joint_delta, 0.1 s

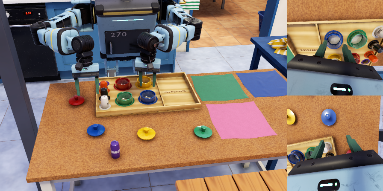R joints 121 37 -84 83 -101 86 -134, 643 -225 146, 27 0 -96, 0 -100 0, 70. L joints 121 12 -85 71 90 -95 44, 586 46 131, 1 0 -100, -27 -96 0, 49. Torso joints 369. Base. Camera 1700 -136 838, -82 12 -57, 15 99 0

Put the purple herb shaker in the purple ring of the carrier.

R500483500478497495491500 L500500500501499500501500
